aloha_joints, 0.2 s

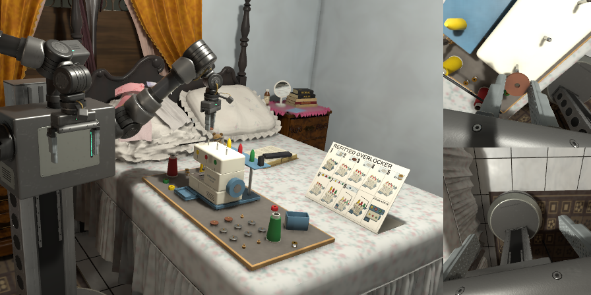R joints 161 14 -123 117 -44 56 -164, 371 -110 1119, 0 0 -100, 0 -100 0, 110. L joints 144 29 68 108 63 39 -48, 119 676 1022, 0 -1 -100, 30 -95 1, 31. Torso joints 601. Base. Camera 1430 -672 1529, -64 70 -30, 72 69 7
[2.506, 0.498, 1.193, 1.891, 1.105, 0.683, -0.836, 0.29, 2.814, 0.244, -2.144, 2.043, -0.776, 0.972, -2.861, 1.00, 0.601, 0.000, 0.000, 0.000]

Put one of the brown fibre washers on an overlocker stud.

[2.494, 0.506, 1.200, 1.904, 1.101, 0.665, -0.847, 0.00, 2.814, 0.244, -2.144, 2.043, -0.776, 0.973, -2.861, 1.00, 0.601, 0.000, 0.000, 0.000]
